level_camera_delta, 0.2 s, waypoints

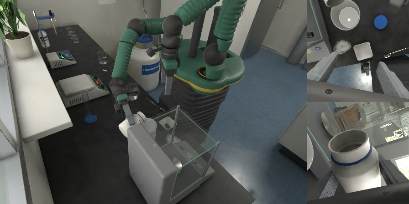R -56 588 523, 38 17 -91, -6 -98 -21, 71. L 79 476 672, 0 100 0, -15 0 99, 78. Base. Camera 780, 3 65 76, 100 -5 0

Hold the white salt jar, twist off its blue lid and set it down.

R509500507483497520490 L500500500 B500500500
